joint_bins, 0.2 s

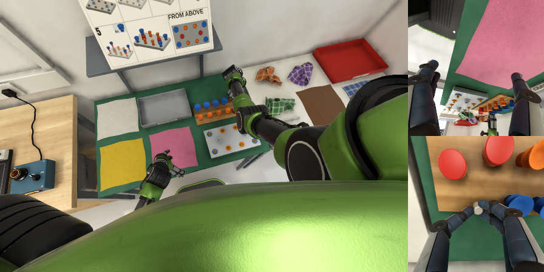R joints 8 31 44 -38 -66 -96, 633 -358 837, -1 6 -100, -18 98 6, 6, tips 0 -11 145, 12 12 146, -12 12 146. L joints -36 -35 119 -31 -50 -104, 301 82 882, 12 -32 -94, 94 35 0, 126, tips 0 75 145, 12 -74 147, -12 -74 147. Torso joints 750. Base. Head -15 69. Camera 87 -15 1730, 35 -9 -93, -26 -97 0

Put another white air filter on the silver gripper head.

128 128 128 128 128 128 0 128 128 128 128 128 128 128 128 128 128 128 128 128 128 128 255 128 128 128 128 128 128 128 128 128 128 128 128 128 128 128
